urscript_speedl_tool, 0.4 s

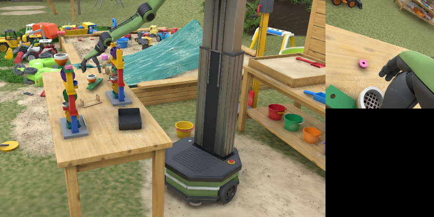R -427 672 2005, 2 100 -1, -98 3 18, 90, tips 15 -6 125, 21 99 125, 4 99 125, -13 99 122. Base. Camera 776, 1 42 91, 100 -1 0

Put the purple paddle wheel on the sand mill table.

speedl(in_tool([0.047, -0.008, -0.042, 0.01, -0.05, -0.07]), a=5)
rq_move(44)
set_thumb([0.000, 0.011, 0.000])
set_index([0.000, -0.012, 0.000])
set_middle([0.000, -0.013, 0.000])
set_ring([0.000, -0.010, 0.000])
set_base([0.000, 0.000, 0.000])
